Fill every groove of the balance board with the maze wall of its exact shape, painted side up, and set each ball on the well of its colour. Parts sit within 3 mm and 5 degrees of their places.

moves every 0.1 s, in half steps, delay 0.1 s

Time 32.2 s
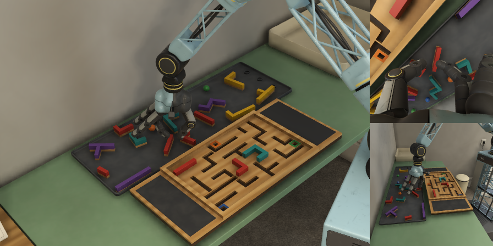C537 R468790612492600500401492513021t500477676i530621660m500521678r470625657e548637577

R483522512503508503500i500505496
R496512501
R500504500i500502498
hold
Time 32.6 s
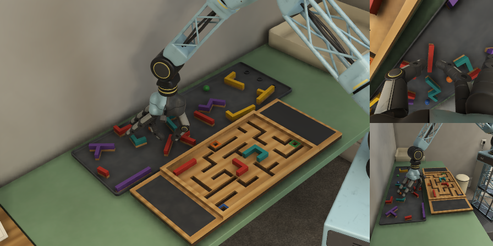C537 R464794614491600501402491519021t500477676i530624657m500521678r470625657e543642577

hold
hold
R500510503500502500500
R501520504501504499500
R500526503
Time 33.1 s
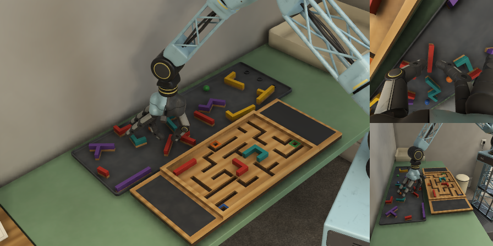C537 R464794614491600502402491519021t500477676i530624657m500521678r470625657e543642577

R500524500500502500500t500501500m500497500
R500518500t500505500m500494500
R500512500
R500506500t500505500m500494499
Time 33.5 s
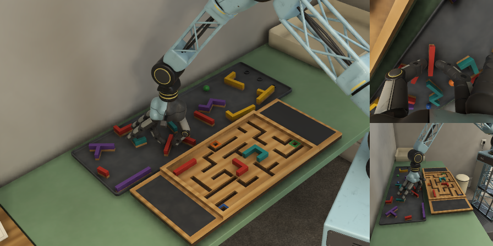C537 R465799615491600502403491521017t500478676i530624657m500519678r470625657e541645578

Rt500505500m500494499
Rt500501500m500498499
Rt500503499i500497502m500494498r500498502
Rt500504498i500493506m500492497r500494505
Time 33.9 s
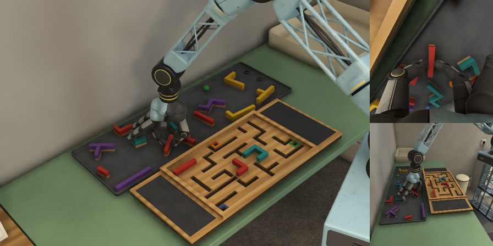C537 R465800615491600502403491521010t500482676i530624657m500515678r470625657e541646578

Rt500505498i500492506m500491497r500491508
R500498497i500492506r500492507
R506486489500494500500i500492506r500492506
R512470473501486501500i500492505
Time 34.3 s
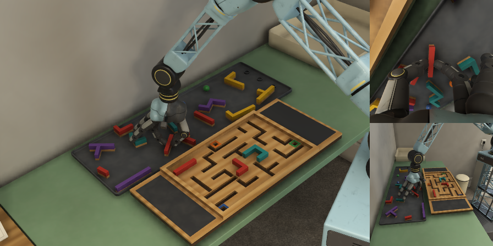C537 R465800615491600502403491521008t500482676i530616664m500514678r470617664e541646578

R528444449503474506500i500492505
R540426424503464508500i500492505r500501499
R552434403502452510500i500493504
R558456389500444511500i500494504
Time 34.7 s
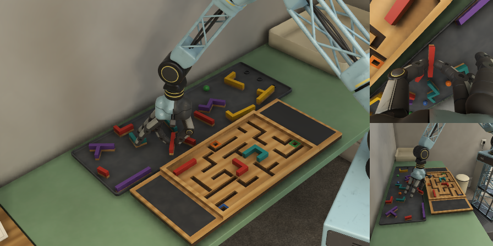C537 R470790605487599502401487504008t500482676i530607670m500514678r470607671e549634574

R561480383500442511500
R561492383499442513500
R559500387497442511500
R555502397496446510500
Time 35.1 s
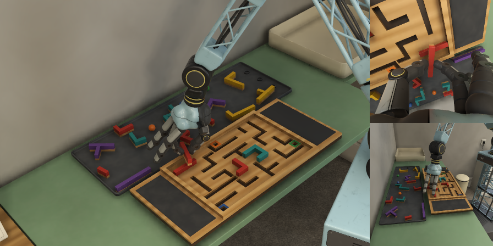C537 R481784581479598497409479464008t500482676i530601674m500514678r470606672e562622571

R544502417496458507500
R530502440494470506500
R515506467496482504500
R507510487
